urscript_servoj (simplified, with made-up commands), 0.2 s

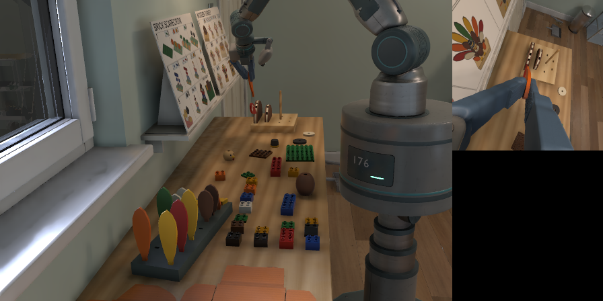R joints 82 35 101 -53 39 -77, -7 -632 245, -46 -32 -82, -58 81 1, 5. Torso joints 193. Base. Camera 1299 702 569, -63 -71 -31, -74 67 -4
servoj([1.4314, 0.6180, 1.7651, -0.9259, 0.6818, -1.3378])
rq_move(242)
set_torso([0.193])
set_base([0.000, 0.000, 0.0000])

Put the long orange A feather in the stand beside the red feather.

servoj([1.4783, 0.6916, 1.7258, -0.9843, 0.6329, -1.3144])
rq_move(255)
set_base([0.000, 0.000, -0.0001])
